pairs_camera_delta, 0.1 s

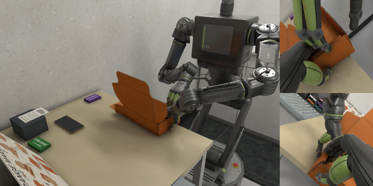R 183 79 1021, -16 98 11, -47 2 -88, 52, tips 15 14 125, 21 81 126, 4 81 125, -12 81 122, -27 83 109. L 137 158 991, 2 90 44, 64 33 -70, 6, tips 16 -45 120, 21 -67 124, 4 -64 124, -12 -66 120, -27 -70 109. Base. Camera 1402, -2 -90 -44

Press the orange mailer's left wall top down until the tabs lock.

R: position x=+0 y=+11 z=+8 rotation rx=+0.2 ry=-0.1 rz=-0.2 grip=-1 thumb thumb_x=+0 thumb_y=+0 thumb_z=+0 index index_x=+0 index_y=+0 index_z=+0 middle middle_x=+0 middle_y=-1 middle_z=+0 ring ring_x=+0 ring_y=+0 ring_z=+0 | L: position x=+0 y=+0 z=+0 rotation rx=+0.0 ry=+0.0 rz=+0.0 grip=-6 thumb thumb_x=+0 thumb_y=-7 thumb_z=-3 index index_x=+0 index_y=+0 index_z=+0 middle middle_x=+0 middle_y=+7 middle_z=-3 ring ring_x=+0 ring_y=+0 ring_z=+0 little little_x=+0 little_y=-1 little_z=+0 | base forward=+0 left=+0 turn_left=+0.0
